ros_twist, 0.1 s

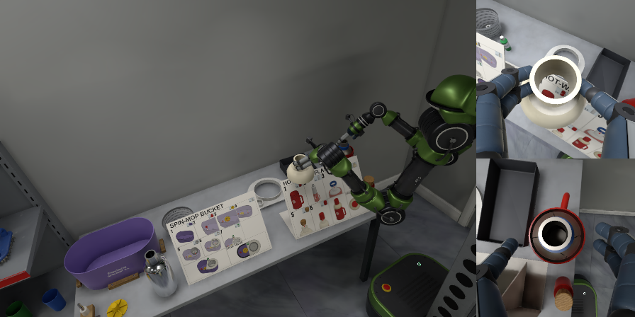R 609 66 272, 50 2 -87, 5 -100 0, 97, tips 0 -58 146, 12 57 147, -12 56 147. L 475 463 404, 73 23 -65, 30 -95 -1, 49, tips 0 33 144, 12 -34 146, -12 -33 146. Base. Camera -332 1090 1205, 74 -31 -60, -47 -87 -14

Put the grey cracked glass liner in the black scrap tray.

right_twist: {linear: {x: 0.008, y: 0.005, z: -0.019}, angular: {x: 0.00, y: 0.00, z: 0.00}}
right_gripper: {position: 0.078}
right_thumb: {thumb_x: 0.000, thumb_y: 0.035, thumb_z: 0.001}
right_index: {index_x: 0.000, index_y: -0.039, index_z: 0.001}
right_middle: {middle_x: 0.000, middle_y: -0.028, middle_z: 0.001}
left_twist: {linear: {x: 0.000, y: 0.000, z: 0.000}, angular: {x: 0.00, y: 0.00, z: 0.00}}
left_gripper: {position: 0.035}
left_thumb: {thumb_x: 0.000, thumb_y: 0.000, thumb_z: 0.000}
left_index: {index_x: 0.000, index_y: 0.000, index_z: 0.000}
left_middle: {middle_x: 0.000, middle_y: 0.000, middle_z: 0.000}
cmd_vel: {linear: {x: 0.000, y: 0.000}, angular: {z: 0.00}}
